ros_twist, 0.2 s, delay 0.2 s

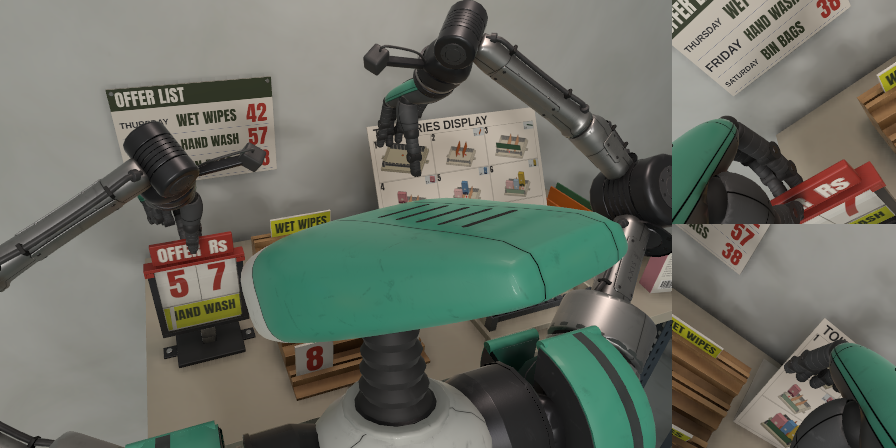R 477 -169 296, 0 0 -100, 100 0 0, 96, tips 15 -12 123, 21 106 124, 4 106 125, -13 107 122, -28 104 102. L 476 163 203, 9 -2 -100, -99 -5 -9, 7, tips 15 -35 125, 24 -56 126, 6 -58 126, -10 -43 56, -22 -42 51. Base. Camera -143 152 598, 80 -28 -53, -32 -95 1

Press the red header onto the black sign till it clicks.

right_twist: {linear: {x: 0.000, y: 0.000, z: 0.000}, angular: {x: 0.00, y: 0.00, z: 0.00}}
right_gripper: {position: 0.096}
right_thumb: {thumb_x: 0.000, thumb_y: 0.000, thumb_z: 0.000}
right_index: {index_x: 0.000, index_y: 0.000, index_z: 0.000}
right_middle: {middle_x: 0.000, middle_y: 0.000, middle_z: 0.000}
right_ring: {ring_x: 0.000, ring_y: 0.000, ring_z: 0.000}
right_little: {little_x: 0.000, little_y: 0.000, little_z: 0.000}
left_twist: {linear: {x: -0.009, y: -0.002, z: 0.090}, angular: {x: 0.00, y: 0.00, z: 0.00}}
left_gripper: {position: 0.026}
left_thumb: {thumb_x: 0.000, thumb_y: 0.045, thumb_z: 0.000}
left_index: {index_x: 0.000, index_y: -0.049, index_z: 0.000}
left_middle: {middle_x: 0.000, middle_y: -0.047, middle_z: 0.000}
left_ring: {ring_x: 0.001, ring_y: 0.004, ring_z: 0.019}
left_little: {little_x: 0.001, little_y: 0.005, little_z: 0.009}
cmd_vel: {linear: {x: 0.000, y: 0.000}, angular: {z: 0.00}}
